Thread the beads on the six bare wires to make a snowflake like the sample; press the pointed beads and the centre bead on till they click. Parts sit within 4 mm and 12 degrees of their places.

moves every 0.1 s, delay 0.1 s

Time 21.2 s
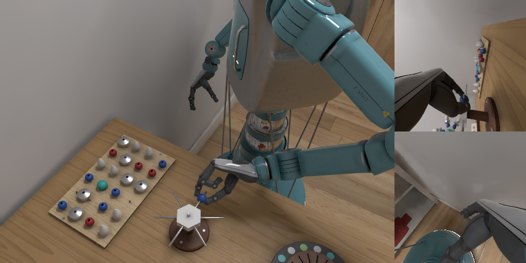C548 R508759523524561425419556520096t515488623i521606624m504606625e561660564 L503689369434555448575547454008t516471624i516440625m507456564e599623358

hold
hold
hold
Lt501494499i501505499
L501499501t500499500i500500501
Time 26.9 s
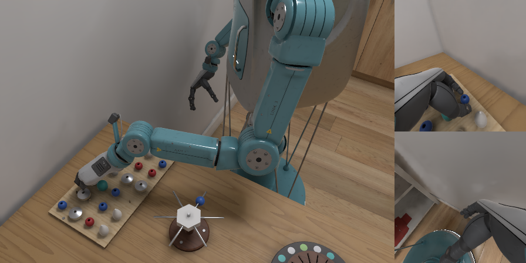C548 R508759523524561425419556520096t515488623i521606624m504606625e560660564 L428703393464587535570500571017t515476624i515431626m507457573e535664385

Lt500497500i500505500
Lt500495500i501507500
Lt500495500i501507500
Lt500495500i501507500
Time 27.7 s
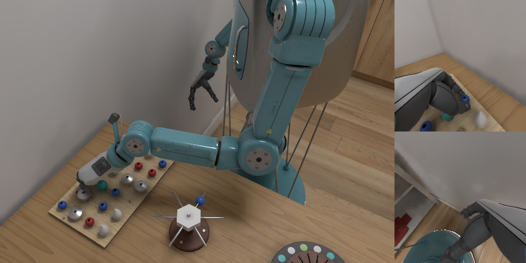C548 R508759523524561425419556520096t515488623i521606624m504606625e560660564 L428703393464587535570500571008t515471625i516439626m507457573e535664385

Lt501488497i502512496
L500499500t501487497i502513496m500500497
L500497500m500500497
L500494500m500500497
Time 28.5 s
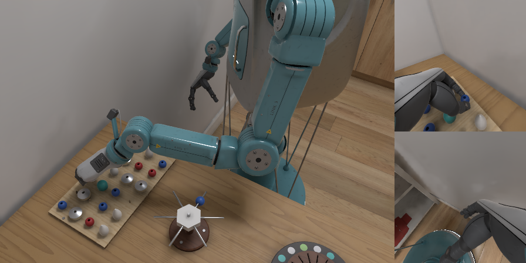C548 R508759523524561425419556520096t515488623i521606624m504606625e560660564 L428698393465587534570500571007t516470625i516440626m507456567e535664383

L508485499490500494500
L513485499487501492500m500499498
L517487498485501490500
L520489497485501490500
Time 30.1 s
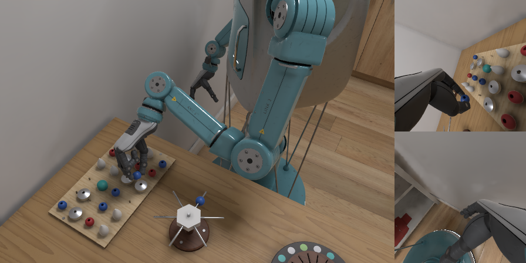C548 R508759523524561425419556520096t515488623i521606624m504606625e560660564 L464686384515585450579520558008t516470625i516439626m507455562e534662379

L523502496484501489500e511507510
L523503496485501490500e513506509
L523504495485500490500e515507510
L523505495484500490500e517507510
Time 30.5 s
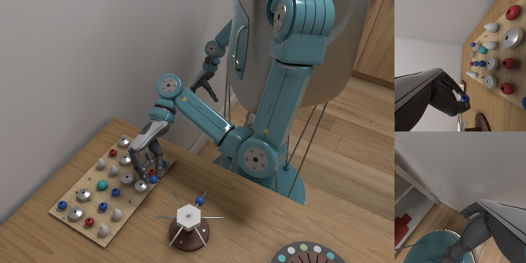C548 R508759523524561425419556520096t515488623i521606624m504606625e560660564 L475687381526568432582521553008t516470625i516439626m507455562e540665383

L521506495485501491500e517506509
L517508495488501492500e515505508
L512508496490500494500e513504508
L506505498494500496500e507502506
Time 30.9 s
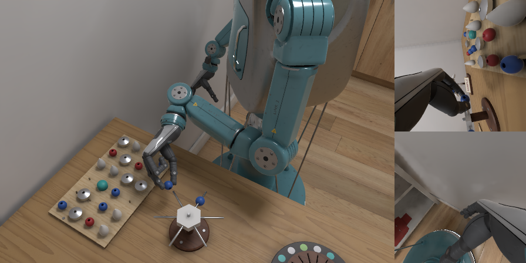C548 R508759523524561425419556520096t515488623i521606624m504606625e561660564 L482689378532551420585521548008t516470625i516439626m507455562e546667387

L502502499
hold
hold
hold
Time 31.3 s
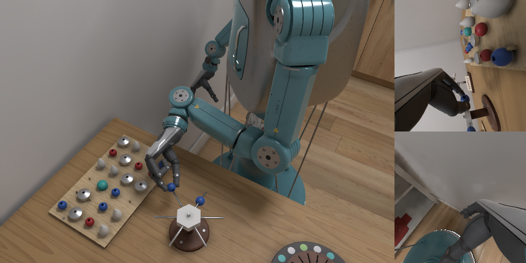C548 R508759523524561425419556520096t515488623i521606624m504606625e560660564 L483690378533549419586520547008t516470625i516439626m507455562e547667387

hold
L500499499
L499498497e504501503
L500498496e507502505
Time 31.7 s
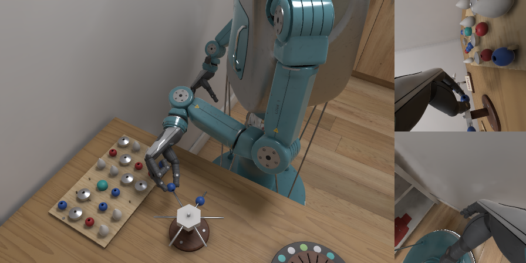C548 R508759523524561425419556520096t515488623i521606624m504606625e560660564 L483689378533549419586521547008t516470625i516439626m507455562e547667387

L502499496e507502505
L503500496e508502503
L503500495e508501503
L504500492e510500501
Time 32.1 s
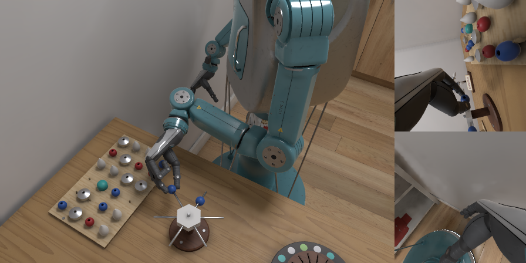C548 R508759523524561425419556520096t515488623i521606624m504606625e560660564 L483689376533549419586520547008t516470625i516440626m507455562e550668389

L506500490e511500499
L507500488e514500500
L507500487e515500503
L507500488e514500503
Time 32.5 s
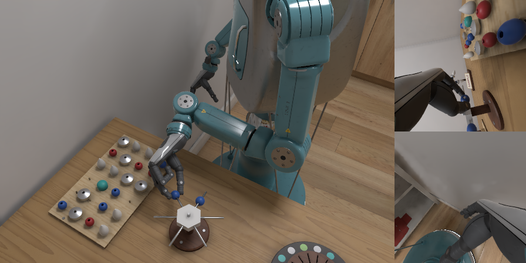C548 R508759523524561425419556520096t515488623i521606624m504606625e561660564 L486689371533549419586520547008t516470625i516440626m507455562e556668389

L506500490e511499502
L503500494e506499501
hold
hold
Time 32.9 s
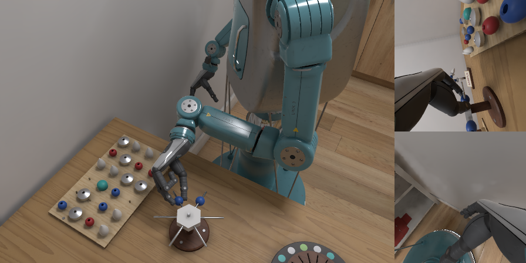C548 R508759523524561425419556520096t515488623i521606624m504606625e560660564 L488689368533549419586520547008t516470625i516440626m507455562e559668390

hold
Lt500489497i501511497
L500500501t500495499i500505499e502502507
Lt500501500i501500500e503503511
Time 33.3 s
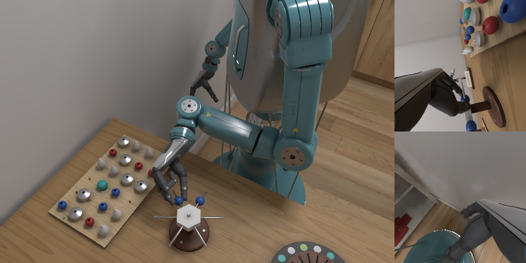C548 R508759523524561425419556520096t515488623i521606624m504606625e560660564 L488689368533549419586520547008t516470625i515440626m507455562e559668390

L499499501i500499500
L499499501t500502500i500499500
L499498503t500502500i499498500
L498496506501500501500t500504500i500496500
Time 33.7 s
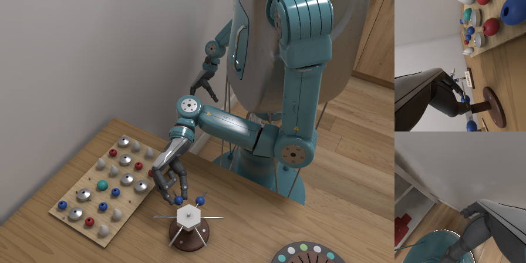C548 R508759523524561425419556520096t515488623i521606624m504606625e561660564 L487689369533549419586520547012t515473625i516438626m507455562e560668393

L496494508501499503500t500505499i500493499m500501505
L494493507503497506500t500502499m500501504e492501504
L493494506505495510500m499501508e492501504
L491495505507494513500t500499500m499500506
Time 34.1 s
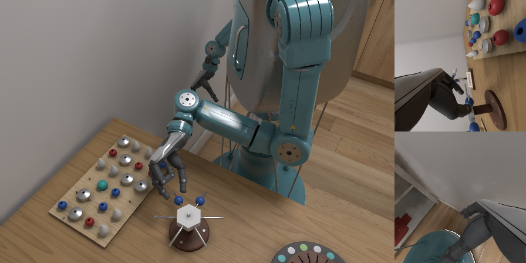C548 R508759523524561425419556520096t515488623i521606624m504606625e560660564 L485686372531555423582526552018t515476624i516431625m507456567e557669395

L489496506507494515500m500500506
L487496506507493516500m500500502
L488497505508493516500m500500502
L488498505508493516500m500500502
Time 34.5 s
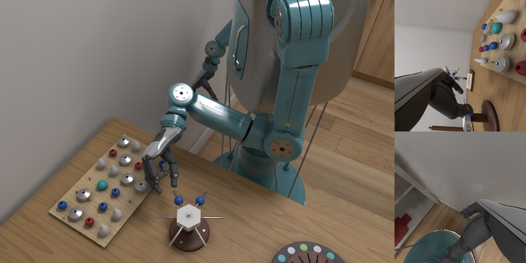C548 R508759523524561425419556520096t515488623i521606624m504606625e560660564 L480685375525570433569536563018t515476624i516431625m506456572e554670400

L488498505508494516500
L488499505508494516500
L488499505507493516500m500500501
L488499505507493516500
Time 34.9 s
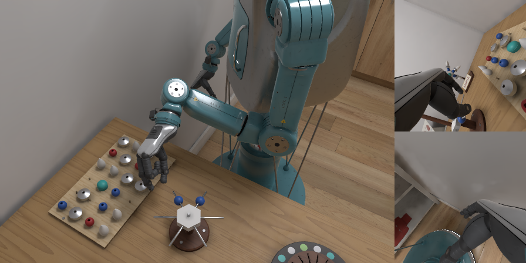C548 R508759523524561425419556520096t515488623i521606624m504606625e560660564 L474685378512582444552542574017t515476624i516431625m506456574e551671405

L488500504508493515500
L488500505508494515500
L489501505508493516500
L489501505508493516500
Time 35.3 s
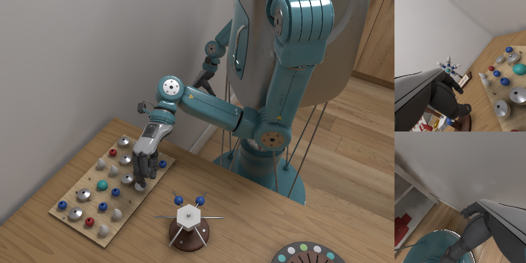C548 R508759523524561425419556520096t515488623i521606624m504606625e560660564 L469685380498589455534543584017t515476624i516431625m506456574e549671409

L488501505507493516500e496500506
L488502504507493516500e496500501
L489503505508494516500e497500498
L489503505508494516500e496500493
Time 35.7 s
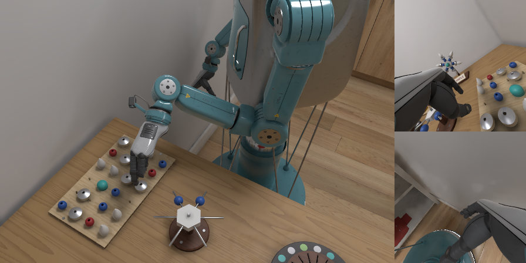C548 R508759523524561425419556520096t515488623i521606624m504606625e560660564 L463686383480592465516538591017t515476624i516431625m506456574e547671411

L489503505508493516500e496500492
L489503504508493516500e496499491
L489504505508493516500e497499493
L489505505508493515500e496499491
